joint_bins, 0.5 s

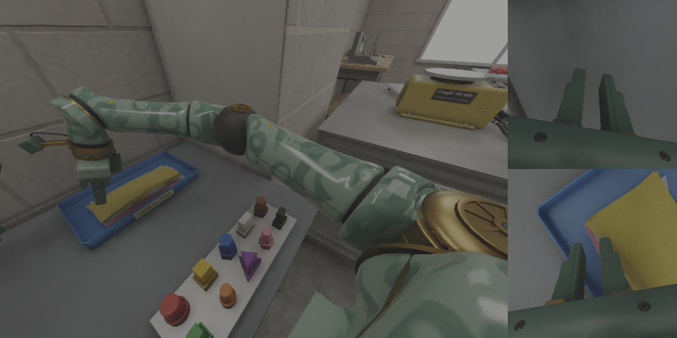R joints 109 7 -86 54 -109 92 -60, 670 13 100, 10 33 -94, 98 -18 4, 16. L joints 120 15 -114 43 -98 101 -107, 706 193 96, 4 -2 -100, -98 19 -4, 16. Torso joints 176. Base. Camera 205 -59 417, 55 -54 -63, -70 -71 0

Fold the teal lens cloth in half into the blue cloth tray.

129 114 128 112 130 133 133 37 123 118 120 92 130 148 86 37 128 128 128 128
